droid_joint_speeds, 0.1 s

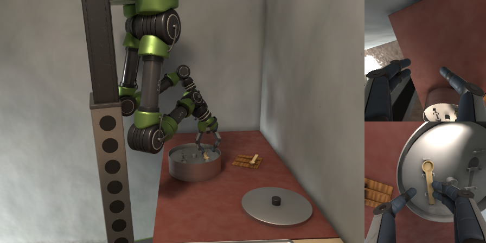R joints -46 -23 128 -33 -83 -123, 304 -74 899, -2 1 -100, -97 23 2, 31, tips 0 -27 145, 12 21 146, -12 22 146. L joints 12 -23 140 21 -95 139, 313 248 964, -14 11 -98, 81 -56 -18, 58, tips 0 38 145, 12 -37 147, -12 -37 147. Torso joints 691. Base. Camera -135 -1310 1448, 24 92 -30, 96 -26 -3

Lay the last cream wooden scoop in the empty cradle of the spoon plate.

[0.47, 0.56, -0.43, -0.12, -0.13, 0.00, 0.78, 0.000, 0.000, 0.000, 0.000, 0.000, 0.000, 0.000, 0.000, 0.000, -0.01, 0.00, 0.00, 0.00, 0.00, 0.01, 0.53, 0.000, 0.000, 0.000, 0.000, 0.000, 0.000, 0.000, 0.000, 0.000, 0.000, 0.000, 0.000, 0.00]
